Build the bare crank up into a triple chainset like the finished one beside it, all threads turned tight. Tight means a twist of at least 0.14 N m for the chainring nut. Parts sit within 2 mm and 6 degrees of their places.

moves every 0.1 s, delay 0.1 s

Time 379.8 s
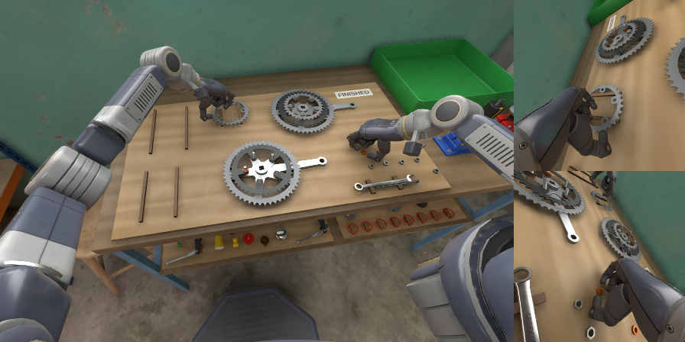C556 R575633356500600500426500567013t517527606i517567608m507544574r490540566l479539560e620573267 L470627391500600500427500432029t516484607i516423607m506456574r491460566l479461559e420584304

Ri500495500
Ri500495500
Rt500501500i501495500
Rt500502500i501495500
Rt500504500i500495500
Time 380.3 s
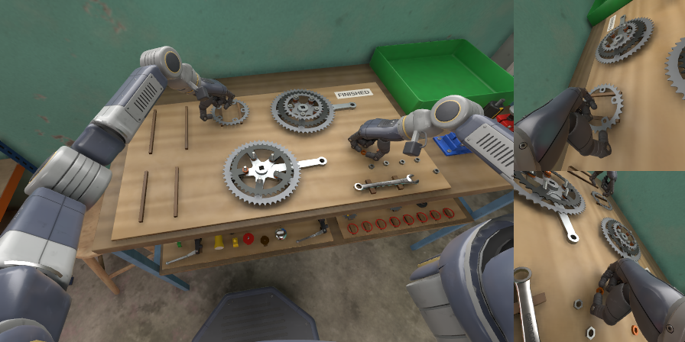C556 R575633356500600500426500567005t517532606i518559608m507544574r490540566l479539560e620573267 L470627391500600500427500432029t516484607i516423607m506456574r491460566l479461559e420584304

Rt500500499i500499500
Rt500502498i500497498m500500499r500500499l500500499
R500500499m500500497r500500497l501500497
R500498499t501504499i501496498
R500496499m500500497r500500497
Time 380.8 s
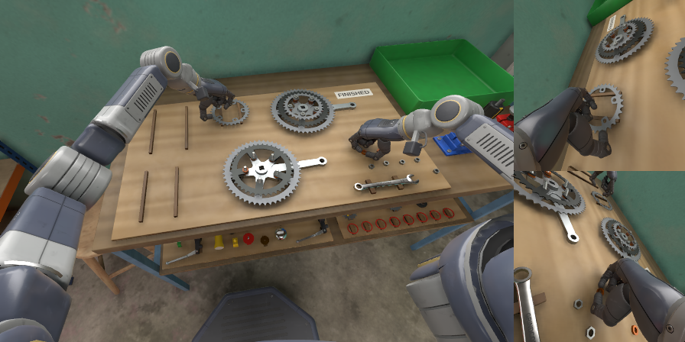C556 R575633356500600500426500567004t517533606i518558608m507544573r490540564l479539559e620573267 L470627391500600500427500432029t516484607i516423607m506456574r491460566l479461559e421584304

R499493499t500503499m500500497r500500497l500500498
R499490499m500500497l500500498
R498487499m500500497r500501498
R497484499m500500497l500501498e501491503
R492478498501499500500e502486503
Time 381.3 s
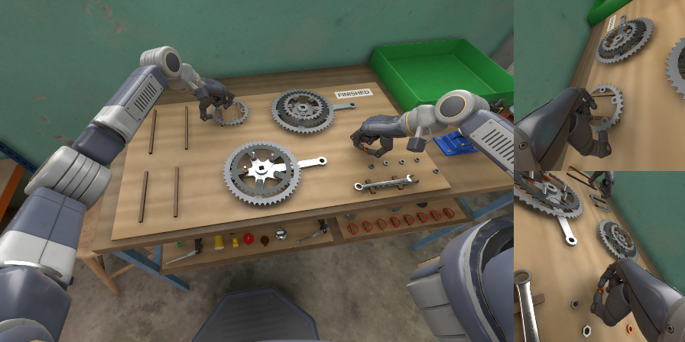C556 R575629356500600500426500567003t518533607i519558608m507544568r490540560l479539555e620572267 L470627391500600500427500432029t516484607i516423607m506456574r491460566l479461559e420584304

R484474497501498500500e501485506
R470477496500497500500e499487512
R458482496500497500500e497488518
R452490495500497500500e495490522
R450497495500497500500e493492525
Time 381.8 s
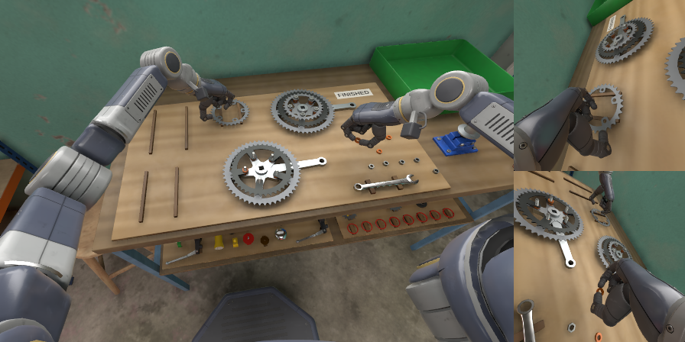C556 R563618355500600500423500564003t518533607i519558608m507544566r490541560l479540554e620564272 L470627391500600500427500432029t516484607i516423607m506456574r491460566l479461559e420584304

R449500494500497500500e490492529
R450499494500497500500e488493530
R450499494500497500500e485495532
R449499495500497501500e482495534
R449500495500497501500e478494536
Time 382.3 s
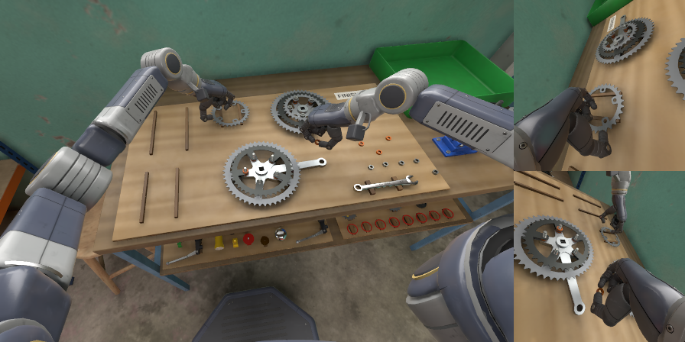C556 R536619353500600500420500560003t518533607i519558608m507544566r490541560l479540554e615561287 L470628391500600500427500432029t516484607i516423607m506456574r491460566l479461559e421585304

R450499495500497500500e476494535
R450499494501497500500e473496535
R451499494501497500500e470497533
R459501495e472500528
R469502496500499500500e479501520
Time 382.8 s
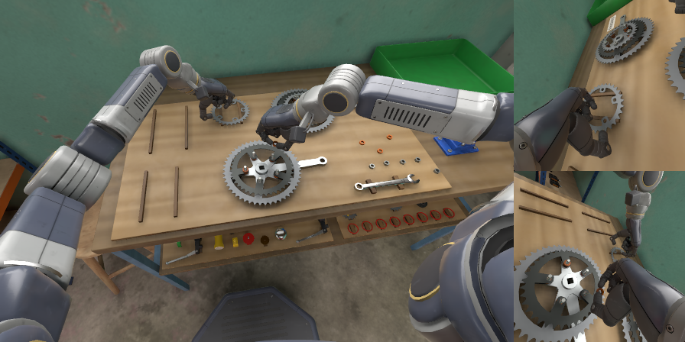C556 R508617350500600500416500555003t518533607i519558608m507544566r490541560l479540554e601556306 L470627391500600500427500432029t516484607i516423607m506456574r491460566l479461559e421584304

R481503497500499501500
R490503498
hold
hold
hold
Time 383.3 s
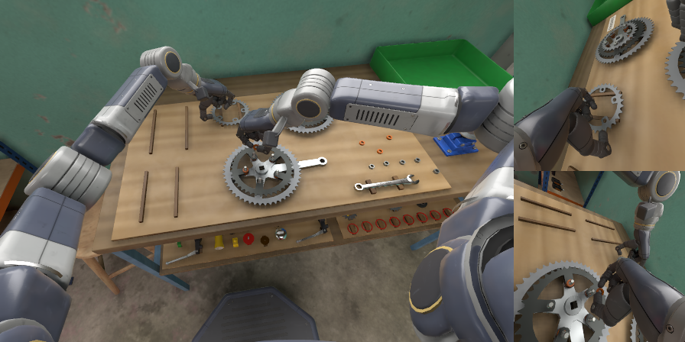C556 R498619350500600500416500554003t518533607i519558608m507544566r490541560l479540554e595557312 L470627391500600500427500432029t516484607i516423607m506456574r491460566l479461559e421584304

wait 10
R500500499
R499501498499500499500
R497505497498500498500
R495506496497500497500
R496505497
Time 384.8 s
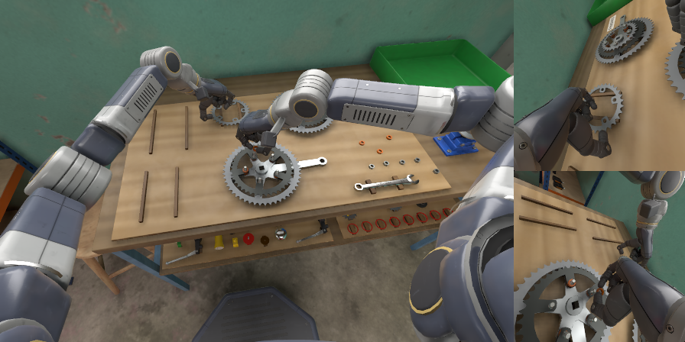C556 R498621349502600498416503554003t518533607i519558608m507544566r490541560l479540554e594557313 L470627391500600500427500432029t516484607i516423607m506456574r491460566l479461559e421584304

R497503498499500499500
R498503498
R500503498
R500503499
R500503499
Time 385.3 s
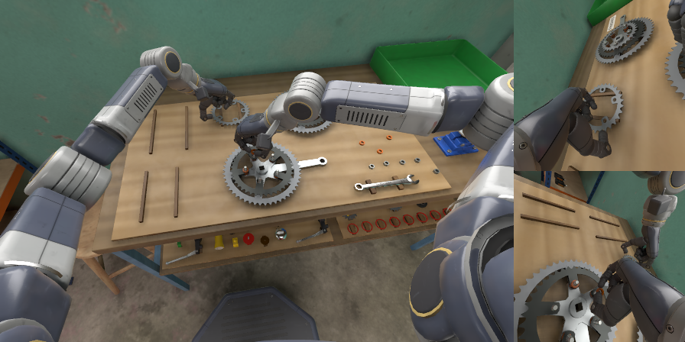C556 R497623349503600496416505553003t518533607i519558608m507544566r490541560l479540554e592558314 L470627391500600500427500432029t516484607i516423607m506456574r491460566l479461559e421584304

R500503499
R500503499
R500504499
R500505499
R500505499
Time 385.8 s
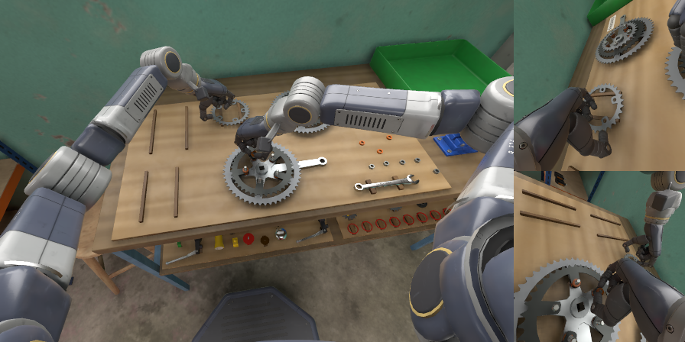C556 R497625349503600496416505553003t518533607i519558608m507544566r490541560l479540554e592560314 L470627391500600500427500432029t516484607i516423607m506456574r491460566l479461559e421584304

R500504499
R500503499
R500502499
hold
hold
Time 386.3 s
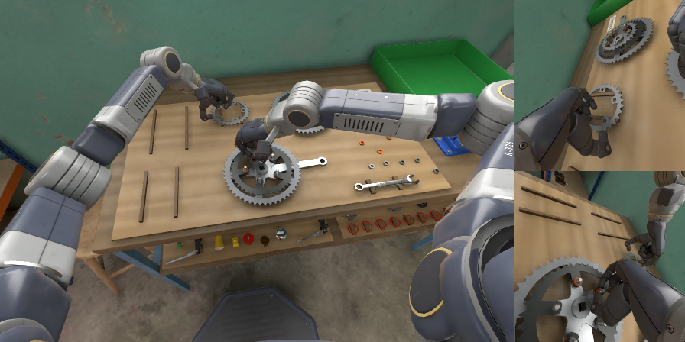C556 R497627349503600496416505554003t518533607i519558608m507544566r490541560l479540554e592561314 L470627391500600500427500432029t516484607i516423607m506456574r491460566l479461559e421584304

hold
Rt499501499i500498499
Rt500501500i500499500
Rt500498500i500501500
Rt500497501i500503500
Rt500495501i500504500
Rt500493501i499509500m500500503r500500502l500500502
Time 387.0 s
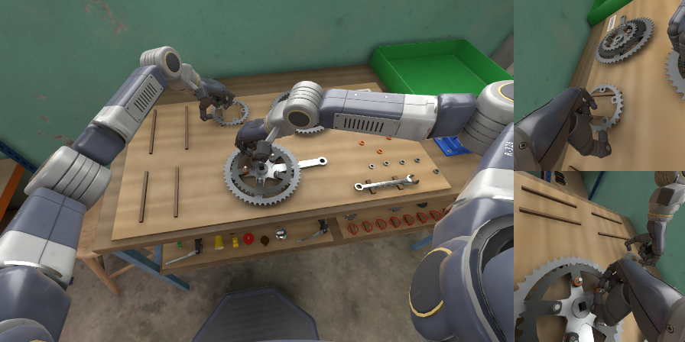C556 R497627349503600496416505554005t518532607i518559608m507544566r490541560l479540554e591561314 L470627391500600500427500432029t516484607i516423607m506456574r491460566l479461559e421584304

Rt500496499i499507499m500500505r500498503
Rm500500506r500498503
Rm500500505r500499503l500500502
hold
Rr500500502
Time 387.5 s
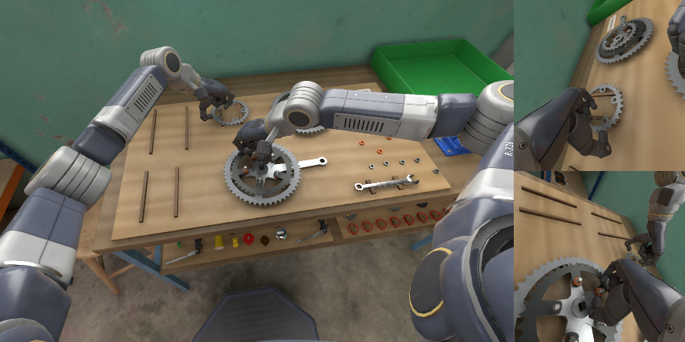C556 R497627349503600496416505554015t518526607i517567608m507544572r490539563l478540556e592561314 L470627391500600500427500432029t516484607i516423607m506456574r491460566l479461559e421584304

R499498499r500500502l500500502
R499496499m500500501
R500493499r500501501l501499502e499494501
R501489499e501491500
R503484499500501500500
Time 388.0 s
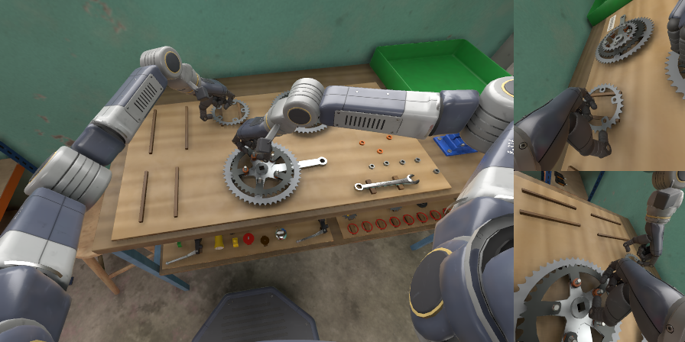C556 R497625349503600496416505553015t518526606i517568608m507544574r490540566l479540559e591559314 L470627391500600499427500432029t516484607i516423607m506456574r491460566l479461559e421584304

R510483501500504500500
R522486503500507500500
R534490506501510501500e523492481
R543495508501513501500
R548498508501514500500
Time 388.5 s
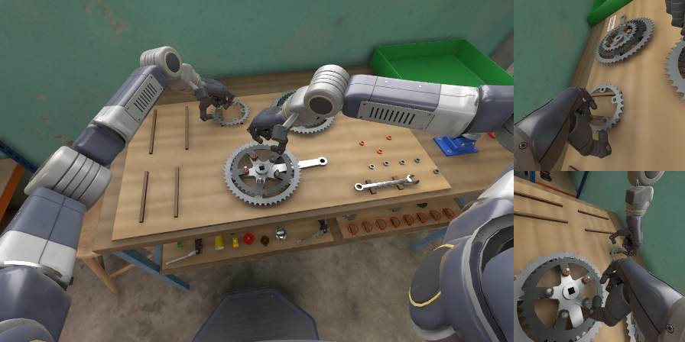C556 R509618351502600496423504564015t518526606i517568608m507544574r490540566l479539559e599555309 L470627391500600500427500432029t516484607i516423607m506456574r491460566l479461559e421584304

R549499509501514500500e524499472
R548499509500514500500e523499471
R548500509500514500500e521498471
R548500509501514500500e517498472
R548500509501514500500e515499473
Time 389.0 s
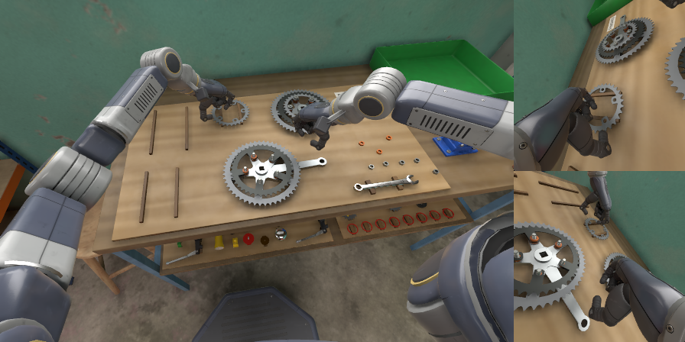C556 R536618356500600497443502582015t518526606i517568608m507544574r490540566l479539559e613555292 L470628391500600500427500432029t516484607i516423607m506456574r491460566l479461559e421585304

R548499509501514500500e513500474
R548498509501514499500e511499476
R548501509501513499500e508502480
R548501509501513500500e507501481
R544506508501513500500e504502487
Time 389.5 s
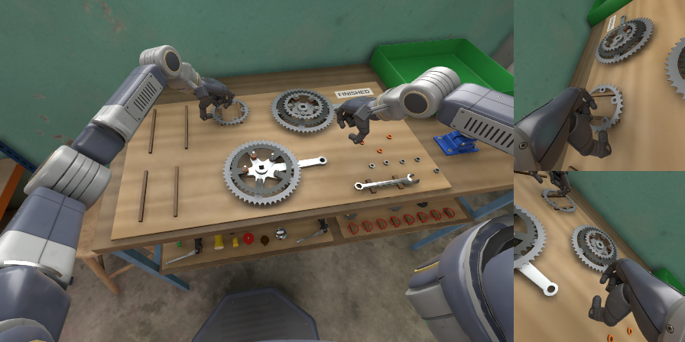C556 R563618362500600499466501594015t518526606i517568608m507544574r490540566l479539559e619554277 L470627391500600500427500432029t516484607i516423607m506456574r491460566l479461559e420584304

R535513506500512499500
R524516504500510499500
R513516502501507499500
R505514500501504500500
R501509499501503500500
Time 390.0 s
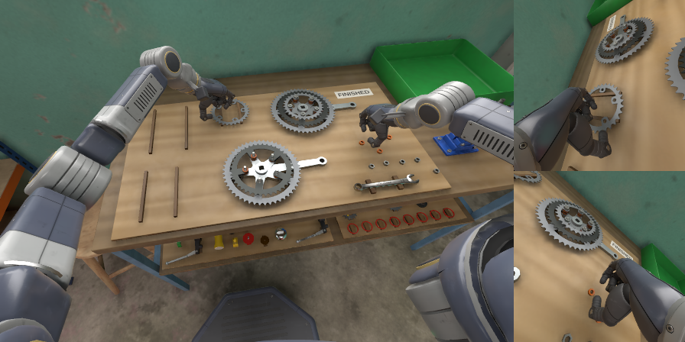C556 R577626364500600500484500599015t518526606i517568608m507544574r490540566l479539559e621557272 L470627391500600499427500432029t516484607i516423607m506456574r491460566l479461559e420584304

R500504499
R499501499
hold
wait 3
R498498499
hold
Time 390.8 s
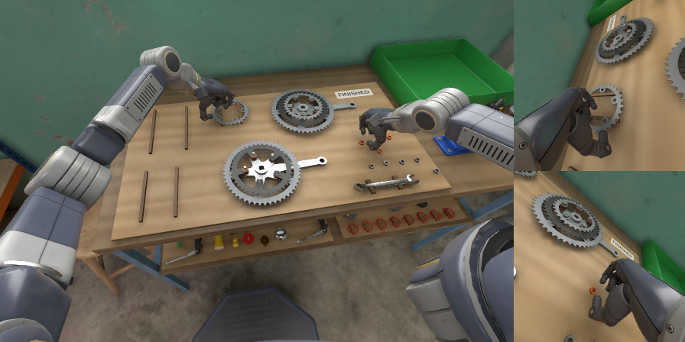C556 R578628364500600500486500599015t518526606i517568608m507544574r490540566l479539559e621559272 L470627391500600500427500432029t516484607i516423607m506456574r491460566l479461559e420584304

hold
hold
R497504500
R495509501
R496510500
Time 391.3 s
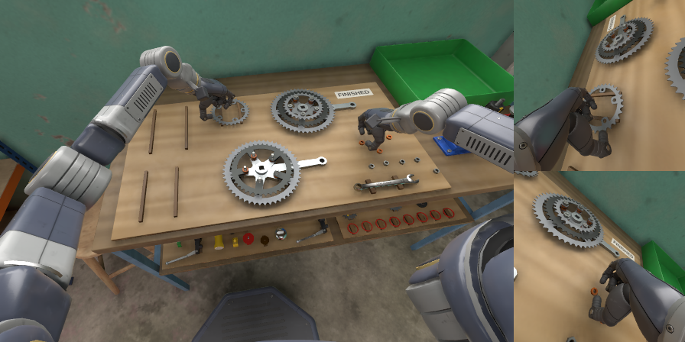C556 R577629365500600500486500599015t518526606i517568608m507544574r490540566l479539559e621559272 L470627391500600500427500432029t516484607i516423607m506456574r491460566l479461559e420584304

R498508499
R500506499e498501505
R500504499
hold
R499500499
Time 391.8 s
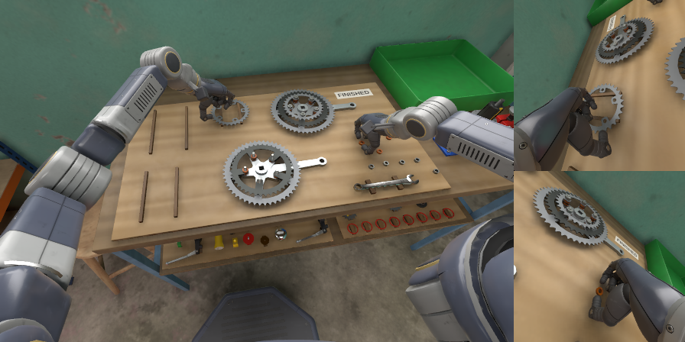C556 R576633365500600500486500599015t518526606i517568608m507544574r490540566l479539559e620562274 L470627391500600500427500432029t516484607i516423607m506456574r491460566l479461559e420584304

hold
hold
Rt500505500i500495500
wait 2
Ri501495500
Rt500501500i501495500
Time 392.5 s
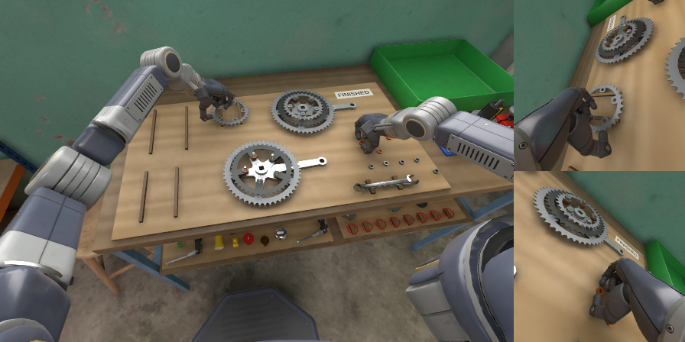C556 R576633365500600500486500599008t518530606i518563608m507544574r490540566l479539559e620562274 L470627391500600499427500432029t516484607i516423607m506456574r491460566l479461559e421584304

Rt500502500
Rt500503500i500495500
Rt500504500i500495500
Rt500500499i500499499
Rt501502498i501497498m500500497r500500497l500500498
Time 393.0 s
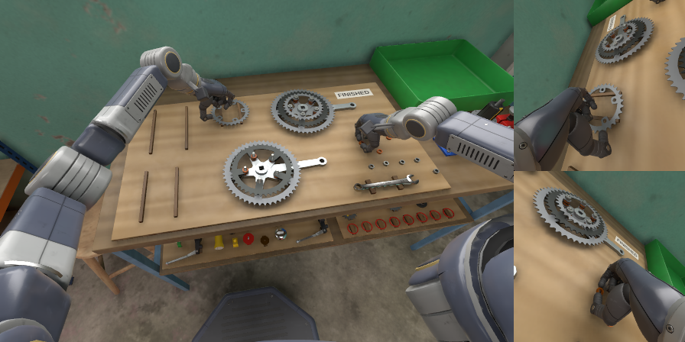C556 R576633365500600500486500599004t517532607i518558609m507544574r490540566l479539559e620562274 L470627391500600500427500432029t516484607i516423607m506456574r491460566l479461559e421584304

R500499499
R499497499t500504498i500496498m500500497l500500497
R499494499i500496498m500500497r500500497
R499491499m500500497l500500498
R499488498500499499500m500500497r500500497l500501498
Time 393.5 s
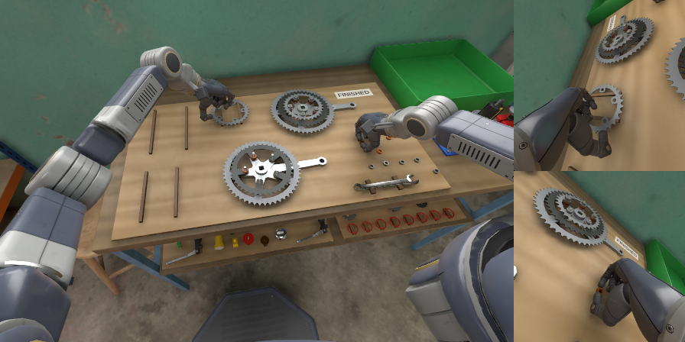C556 R576632365500600500486500599004t518532607i518559608m507544571r491540563l479539556e620561273 L470627391500600499427500432029t516484607i516423607m506456574r491460566l479461559e420584304

R499485498500497499500
R495480497499494500500m500500498r499501498l500501498
R489474494500491500500
R477475488500489500500e500486500 Le501499501
R464481482500486500500e499488503
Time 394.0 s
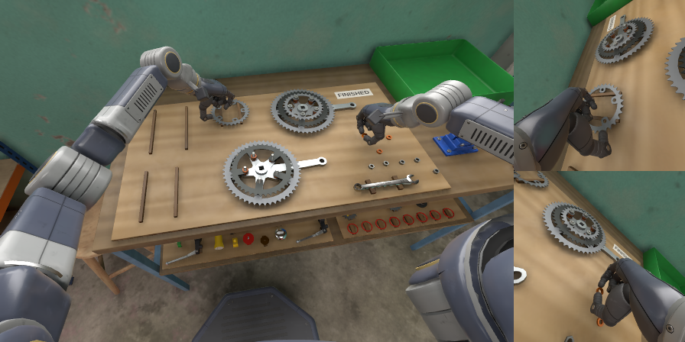C556 R574623364500600500478500597004t518532607i518559608m507544567r490541559l478541554e621556272 L470627391500600499427500432029t516484607i516423607m506456574r491460566l479461559e420584304

R455488478500484500500e497494508
R452494477500484500500e496499512
R452498476500484500500e495500515
R452500476500484501500e494502517
R452500476500484501500e491504521
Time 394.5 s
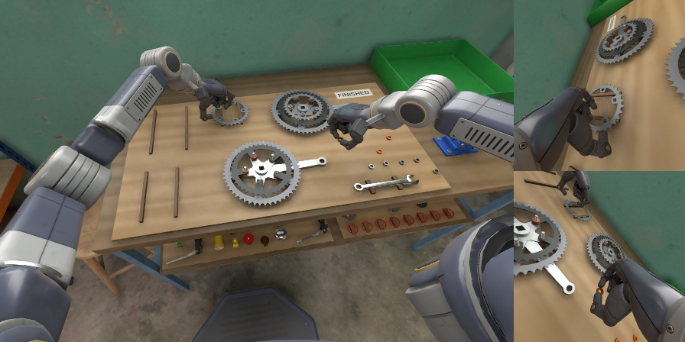C556 R551618353501600500451500587004t518533607i518559608m507544567r490541559l478541553e620553276 L470627391500600500427500432029t516484607i516423607m506456574r491460566l479461559e420584304

R451499476500483500500e489502525
R451499476500483500500e487501528
R452499476499484500500e485503530
R452500475499484500500e482504532
R452500475500484501500e477503533
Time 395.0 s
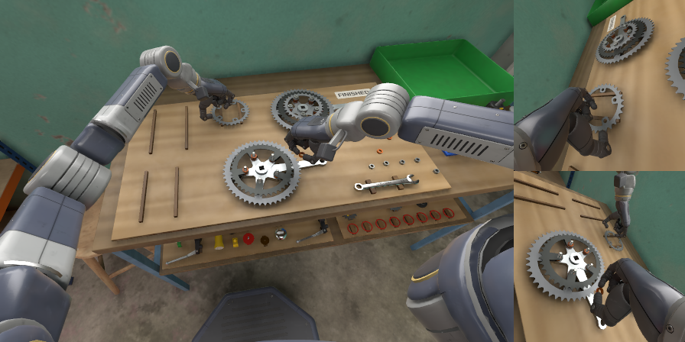C556 R524617341501600500426501568004t518533607i518559608m507544567r490541559l478541553e614553290 L470627391500600500427500432029t516484607i516423607m506456574r491460566l479461559e420584304

R457500479500486501500
R465501483500488500500
R476502487500492500500
R486503492500495501500
R494503496
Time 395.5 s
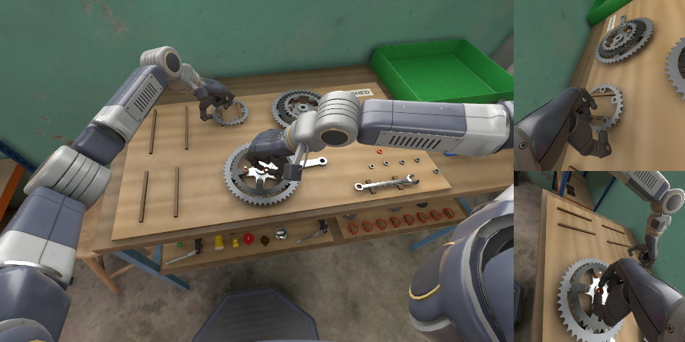C556 R504618331501600500412501548004t518533607i518559608m507544567r490541559l478541553e603555304 L470627391500600499427500432029t516484607i516423607m506456574r491460566l479461559e421584304

R498501498
hold
hold
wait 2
R501500500
hold
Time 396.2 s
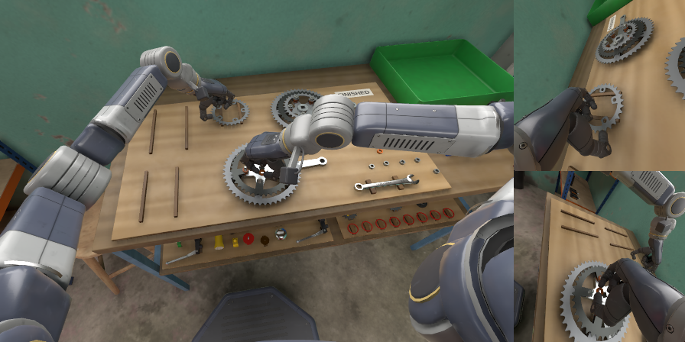C556 R502619330500600499411500546004t518533607i518559608m507544567r490541559l478541553e602556305 L470627391500600500427500432029t516484607i516423607m506456574r491460566l479461559e421584304

R500500499
hold
hold
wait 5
R498503497
R496506495
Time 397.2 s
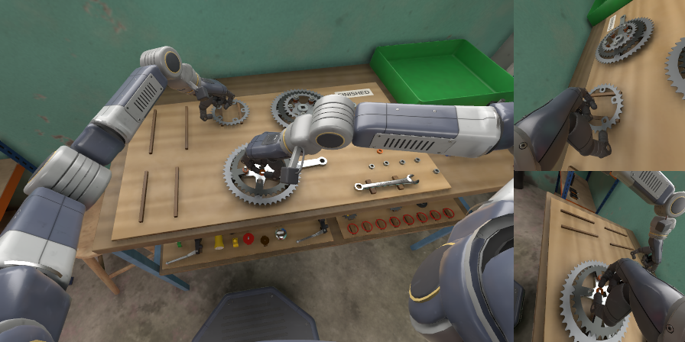C556 R502619330500600500411500546004t518533607i518559608m507544567r490541559l478541553e602556305 L470627391500600500427500432029t516484607i516423607m506456574r491460566l479461559e421584304

R496506496
R497504497
R498503498
R499503498
R500503499
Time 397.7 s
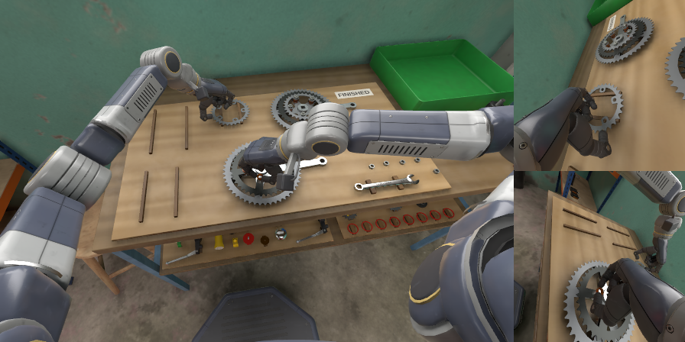C556 R501622329500600499411500546004t518533607i518559608m507544567r490541559l478541553e601559306 L470627391500600500427500432029t516484607i516423607m506456574r491460566l479461559e421584304

R500502499
R500502499e499498501
R500503499
R500505499
R499506499t499503499i501495498r500501500
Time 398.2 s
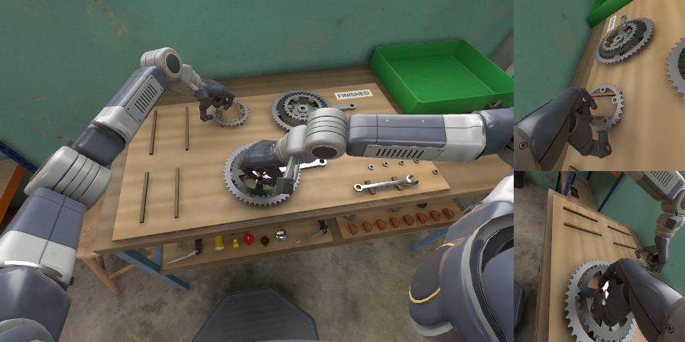C556 R501625329500600500411500546004t518533607i518559608m507544567r490541559l478541553e601560306 L470628391500600500427500432029t516484607i516423607m506456574r491460566l479461559e421584304

R499505499
R500504499
R500503499
R500502499
hold
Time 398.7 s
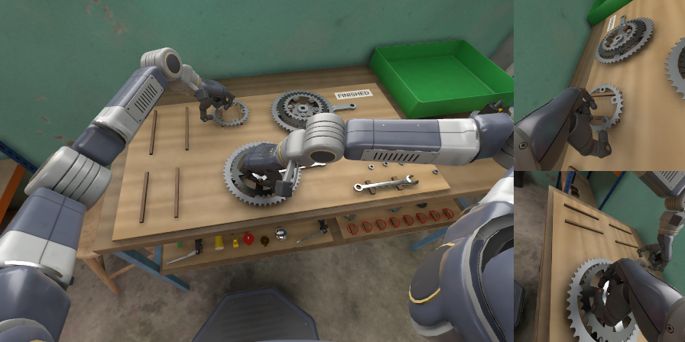C556 R501627329500600500411500546004t517532607i518558608m507544567r490542559l478541553e601562306 L470628391500600500427500432029t516484607i516423607m506456574r491460566l479461559e421584304

hold
hold
Rt500502499i500498499
Rt500499500i500499500
Rt500498500i500502500
Rt500497500i500503500
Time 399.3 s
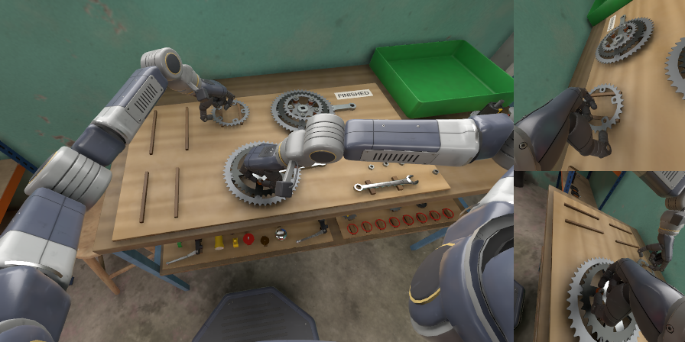C556 R501627329500600500411500546004t517532607i518558609m507544567r490542559l478541553e601562306 L470628391500600500427500432029t516484607i516423607m506456574r491460566l479461559e421584304

Rt500496500i500505500
Rt500495500i499508500m500500503r500500502l500500502
Ri499507499m500500505r500499505
Rt500498499i499504499m499500506
Rr500499504l500500502
